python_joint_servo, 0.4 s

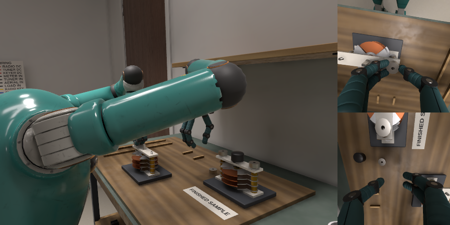R joints 125 56 -75 97 106 -95 -114, 502 -87 128, 0 1 -100, -100 -7 0, 40, tips 0 -29 145, 12 28 147, -12 27 146. L joints 113 56 -53 128 -72 103 -164, 353 84 119, 1 -1 -100, -9 100 -1, 19, tips 0 18 145, 12 -18 147, -12 -17 146. Torso joints 380. Base. Camera 40 -736 346, 47 87 -15, 87 -48 -4
right.servo_j([2.185, 0.973, -1.300, 1.689, 1.852, -1.665, -1.990])
right.gripper.move(0.040)
right.move_thumb(0.000, -0.029, 0.145)
right.move_index(0.012, 0.028, 0.147)
right.move_middle(-0.012, 0.027, 0.146)
left.servo_j([1.965, 0.975, -0.917, 2.237, -1.260, 1.799, -2.864])
left.gripper.move(0.019)
left.move_thumb(0.000, 0.018, 0.145)
left.move_index(0.012, -0.018, 0.147)
left.move_middle(-0.012, -0.017, 0.146)
torso.move(0.380)
base.move(0.000, 0.000, 0.000)

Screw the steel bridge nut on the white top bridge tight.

right.servo_j([2.182, 0.972, -1.302, 1.690, 1.850, -1.662, -1.990])
right.move_index(0.012, 0.027, 0.147)
left.servo_j([2.023, 1.006, -0.987, 2.248, -1.251, 1.742, -2.294])
left.gripper.move(0.027)
left.move_thumb(0.000, 0.024, 0.146)
left.move_index(0.012, -0.023, 0.147)
left.move_middle(-0.012, -0.022, 0.146)
torso.move(0.381)
